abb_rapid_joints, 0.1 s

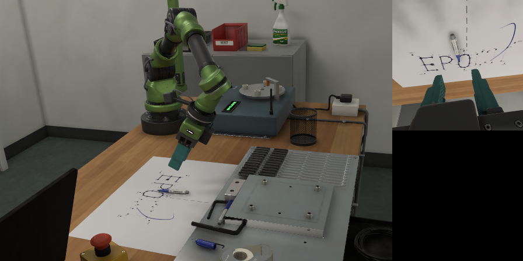R joints 45 50 -9 65 -47 98 -82, 246 -430 97, -48 -5 -88, 10 -100 0, 44. Camera 699 -1358 572, -37 86 -36, 93 37 -7
MoveAbsJ [45.4,50.1,-8.7,65.4,-47.1,97.6,-82.4], vmax, fine, tool0;
g_MoveTo 43.7;

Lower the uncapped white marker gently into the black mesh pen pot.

MoveAbsJ [44.8,52.9,-9.2,64.9,-47.6,96.2,-80.7], vmax, fine, tool0;
